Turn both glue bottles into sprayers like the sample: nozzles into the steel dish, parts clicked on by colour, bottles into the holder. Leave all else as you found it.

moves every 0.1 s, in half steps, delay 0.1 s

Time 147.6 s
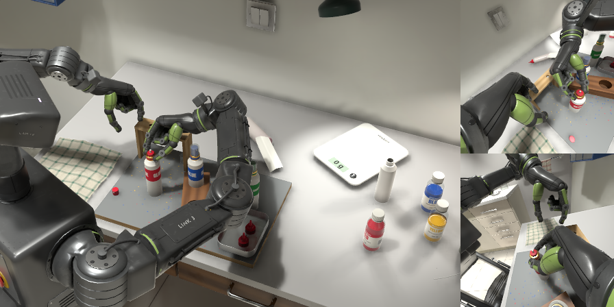C543 R455759535446564444426496567009t517530624i515564625m507545563r490543556l478542551e500738473 L438752556522594474423500436029t515484624i515423625m507457574r490460566l478461560e334719566

Rt500496500i500503500 L488534476495520497500t500496500i500505500
R501498496t500495500i500505500 L481546468492530496500t500497500i500505500
Rt499492500i500508500m500500502r500499502l501498504 L478554465491534497500t500497500
Rt499494500m500500506r500497504l500499503 L478556463491536497500t500501500i500501500
R503496497r500497504l501498506 L480558462491536497500t500496499i500505499m500500499r500500499l501500499
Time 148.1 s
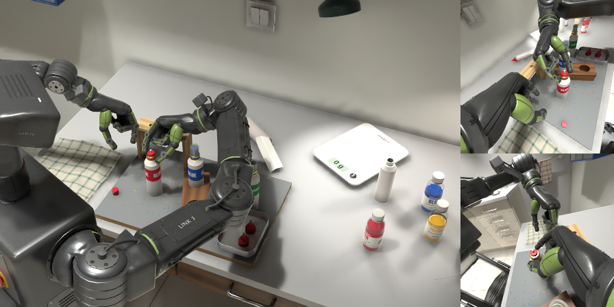C543 R455759535446564444426496567020t516523624i515571626m507545564r490542558l478540553e500739473 L434764549517591463410499456020t515479624i515430625m507457574r490460566l478461560e328724564

R503496497i500501500m499500506r500497504 L480558464491536497500t500498500i500501500m500500501r500500501l501500500
R503492497m499499505r500500502l501499504 L480556464492536496500t500496500i500504500m499500500r500500499
R504486499m500499505r500500502 L481552468492532496500t500500501i500498501m500500501r500500501
R507474502m500500502r500500502 L486538477494524495500i500498500
R511462503m500500501r500500502l500500501 L493524483495516497500
